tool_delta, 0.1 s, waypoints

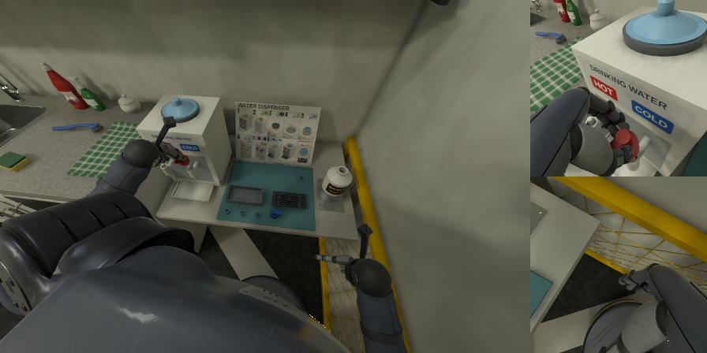R 222 643 122, -49 81 32, 85 53 -4, 96, tips 15 -12 123, 21 106 124, 4 106 125, -13 107 122, -28 104 102. L -310 481 440, 30 88 37, 78 -1 -62, 16, tips 14 -29 124, 23 -60 126, 6 -60 125, -10 -42 56, -22 -42 51. Base. Head 28 54. Camera 763, 0 81 59, 100 0 0

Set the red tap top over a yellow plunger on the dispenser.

R500500499 L467434479502499498485t501493499i499504498m500501499r500501500l501501501 B500500500 E500500
